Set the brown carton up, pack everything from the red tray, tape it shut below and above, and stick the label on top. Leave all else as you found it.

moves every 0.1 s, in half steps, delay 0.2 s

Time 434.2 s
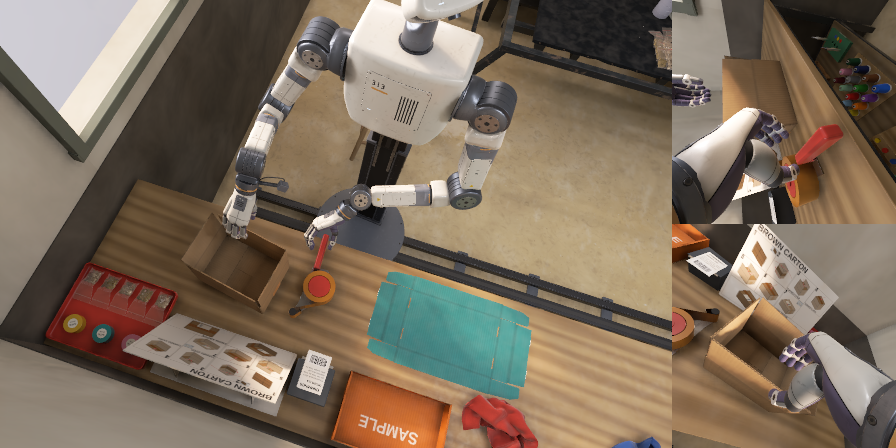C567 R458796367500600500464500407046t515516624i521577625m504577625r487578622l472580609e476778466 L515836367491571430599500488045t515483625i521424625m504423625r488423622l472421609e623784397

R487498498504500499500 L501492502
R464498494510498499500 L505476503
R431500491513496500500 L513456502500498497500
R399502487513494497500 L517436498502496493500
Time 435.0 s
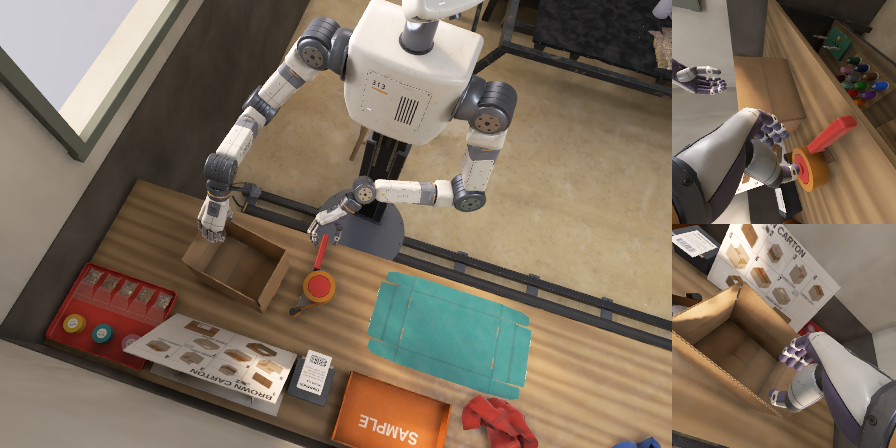C567 R435797364503600509469510405046t515516624i521577625m504577625r487578622l472580609e460771458 L520822365501575433599492492044t515483625i521424625m504423625r488423622l472421609e623783390

R380518493488504510500e480484483 L547438407547490465500
R384520494493508519500e480484477 L554440400551496480500
R385524496504512529500 L562442397550498499500
R390530495511514538500 L569448396547500518500
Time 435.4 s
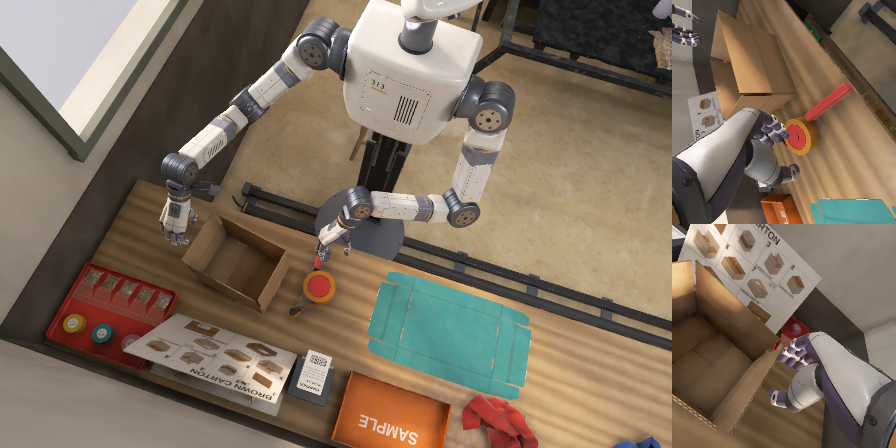C567 R409800362499600501469501405046t515516624i521577625m504577625r487578622l472580609e455766453 L529810349528587459594467494044t515483625i521424625m504423625r488423622l472421609e616778374

R411526495514514538500 L574454399543504534500e569476470
R442518497512510529500 L577462402536504548500e576482490
R469510498507506518500 L581470407530502559500e575488507
L580478412525500566500e558494516
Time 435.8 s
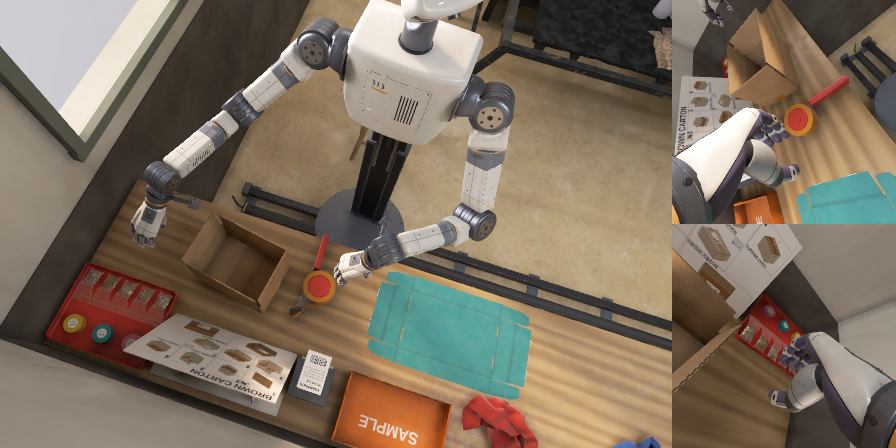C567 R386805361477597510460499408046t515516624i521577625m504577625r487578622l472580609e452764446 L544800328511599489598487483044t515483625i521424625m504423625r488423622l472421609e630772366

L572484422519498562500
R502500499501500502500 L553492441513498549500
L531498465508498530500
L512502487503500513500
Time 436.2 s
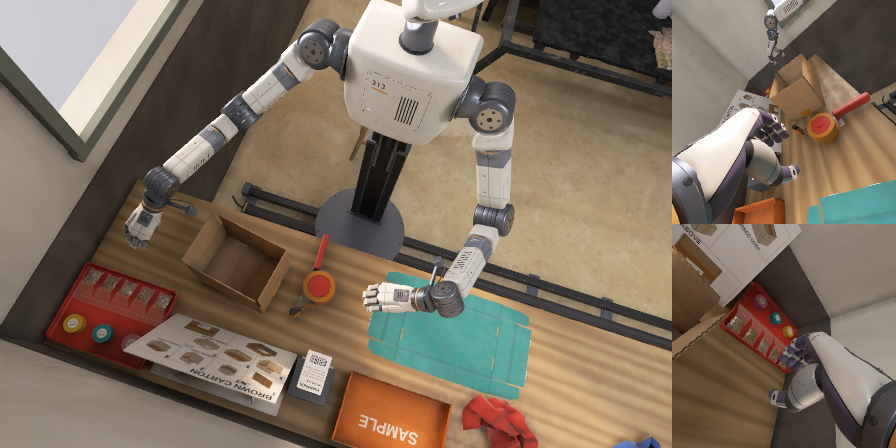C567 R384806361472595512459499409046t515516624i521577625m504577625r487578622l472580609e452764445 L559795311467594505593534485044t515483625i521424625m504423625r488423622l472421609e638771369

hold
hold
R501500502
hold
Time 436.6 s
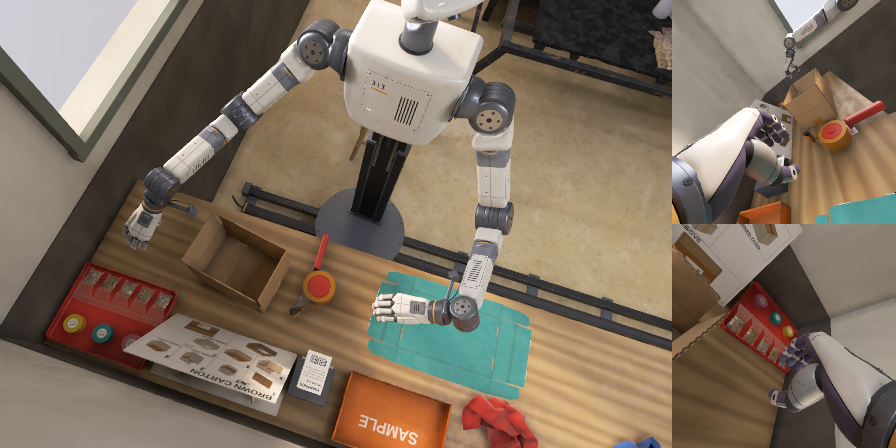C567 R383806361471595513459500409046t515516624i521577625m504577625r487578622l472580609e452764445 L561795308458590507589543485044t515483625i521424625m504423625r488423622l472421609e638772369

Li500499500
Lt515494500i500489500m500496501r500499500
Lt541472493i502468496m500480503r499488501l499496500
Lt552451477i504445482m500455498r497465498l495485497
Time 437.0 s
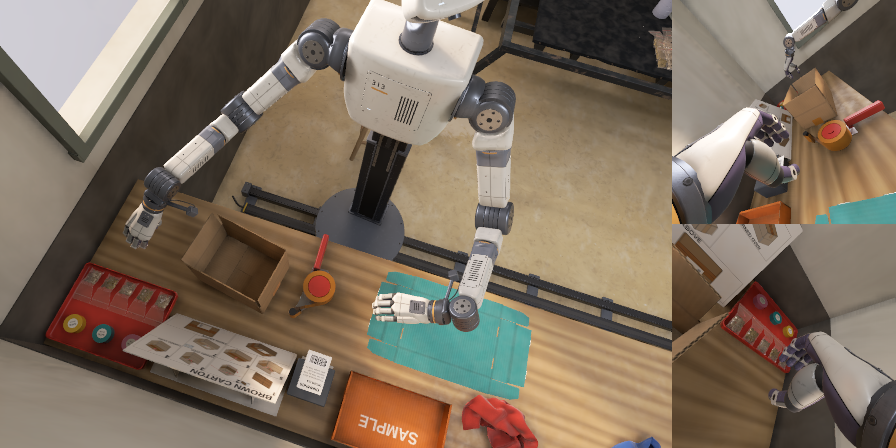C567 R384806361471595513459500409046t515516624i521577625m504577625r487578622l472580609e452764445 L561795308458590507589543485045t516483625i521424625m504423625r488423622l472421609e638772369

Lt538435460i505449476m500439485r496447487l491470488
Lt506437455i504464476m500450480r496447476l490467483
Lt486457469i502484485l493474483
Lt485478483i501493493m501489491r499485487
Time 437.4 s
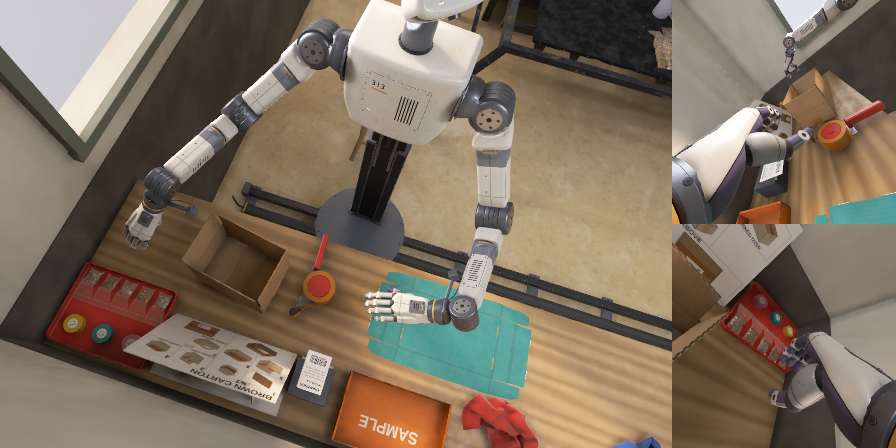C567 R384806361471595513459500409046t515516624i521577625m504577625r487578622l472580609e452764445 L561795308458591507589543485045t573429597i525368608m504370621r484380617l466400603e638772369

Lt493493496m501491491r499495495l499493493
Lt496497499i500499499r500497498l499495495
Rt500497500i500504501m500502500r500499500 Lt498499501m500496495
Rt500488501i501514502m500509501r500486494l501494500
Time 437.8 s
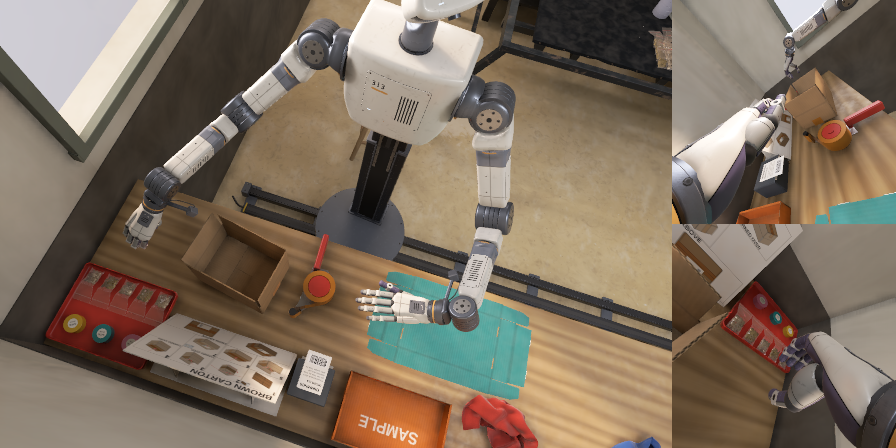C567 R384806361471595513459500409046t515516624i521577625m504577625r487578622l472580609e452764445 L561795308458591507589543485029t558397574i527356597m505349605r482357599l461380588e638772369

Rt500479500i501519501m501519501r502467476l504473492 Lt501500500r500500499
Rt500475499i502523498m502524500r502464456l507459471 Lt499500500r500499498
Rt500482498i502516497m502520499r504478453l505467456 Lt501500500r500499499
Rr502493471l505486462 Lt499500500r499500500
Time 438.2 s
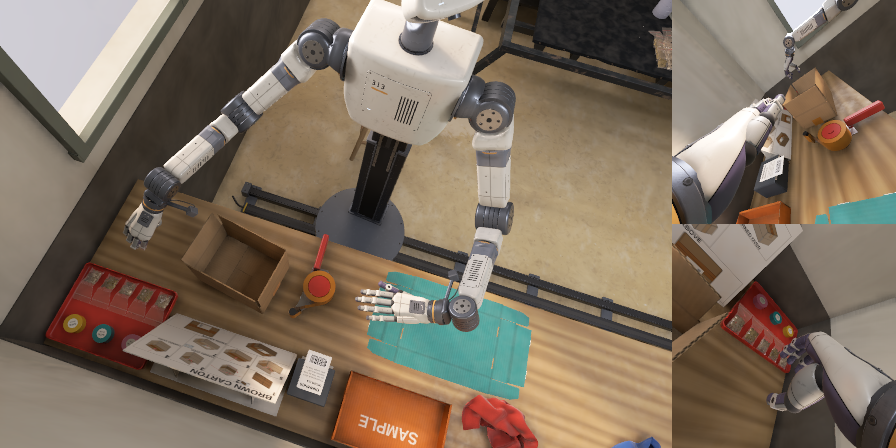C567 R384806361471595513459500409075t515502625i522593627m504590627r485553608l472562606e452764445 L561795308458591507589543485030t557396574i527357597m505347602r483355598l460377585e638772369

Rr500500487l500499478 Lr500501501
Rr500500495l501501494 Lt499500500
Rl501501496 B500499500
B500493503
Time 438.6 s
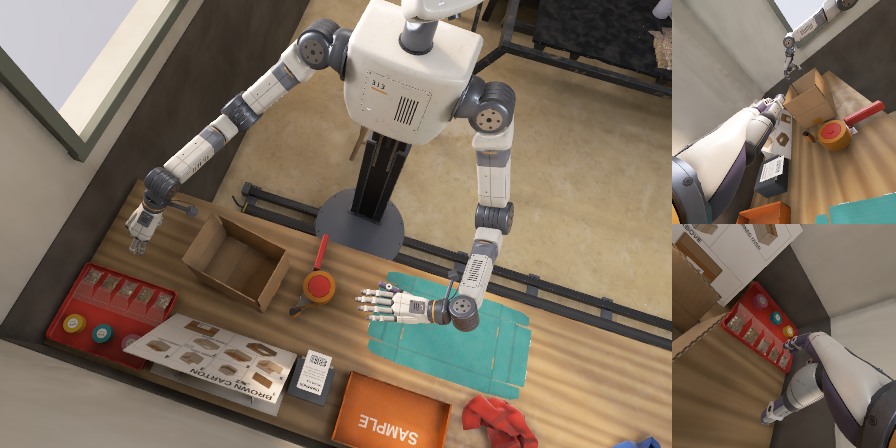C567 R384806361471595513459500409096t515488623i524606624m506606625r490540569l478538562e452764445 L561795308458591507589543485030t556396574i527357597m505347602r482355597l460377585e638772369

Rl500500499 B501483508
L496498501 B503472515
B504461520
B503451525
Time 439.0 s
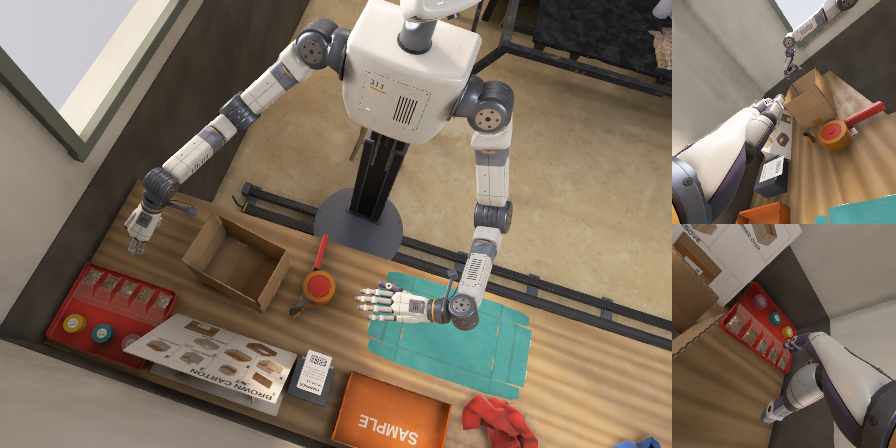C567 R382805360471595512460499408096t515488623i524606624m506606625r490540566l479539560e446764445 L560795309458590506589543487030t556396574i527357597m505347602r482355597l460377585e634772373

Rl500501499 B502443529
B502439531
B501437532
B499437532
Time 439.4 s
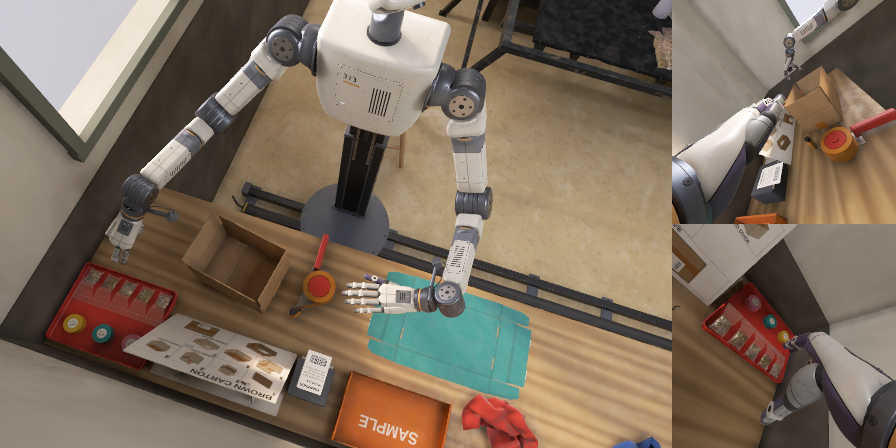C567 R367806352470595510467500405096t515488623i524606624m506606625r490540566l479539560e424764442 L549795316457590503590543494030t556396574i527357597m505347602r482355597l460377585e617772387

B497437532
B496443529
B496449526
B495458522
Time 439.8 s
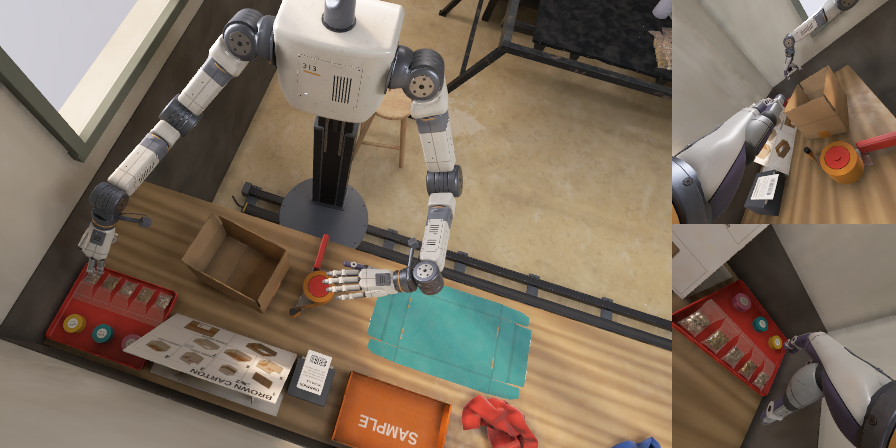C567 R351806344470595507477500403096t515488623i524606624m506606625r490540566l478539559e399764439 L535795326457591499590543503030t556396574i527357597m505347602r482355597l460377585e597772403

B495467517
B497478512
B498490506
hold
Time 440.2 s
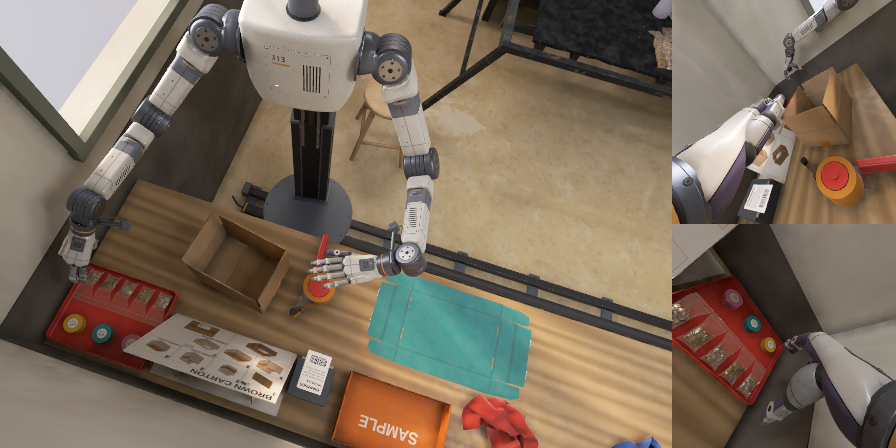C567 R342806340469595505483500401096t515488623i524606624m506606625r490540566l478539559e386764438 L527794333458591496590542509030t556396574i527357597m505347602r482355597l460377585e586772412

hold
hold
hold
hold
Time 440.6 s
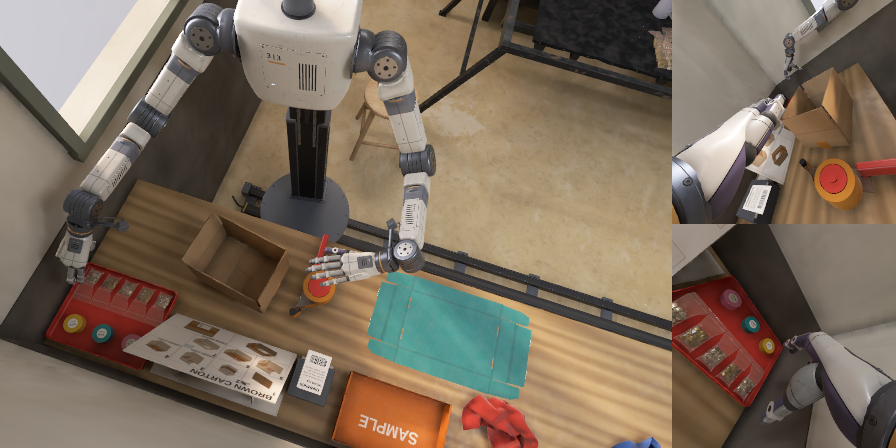C567 R342806339469595505484500401096t515488623i524606624m506606625r490540566l478539559e386764438 L527795334458590496590543509030t556396574i527357597m505347602r482355597l460377585e586772413

hold
hold
hold
hold
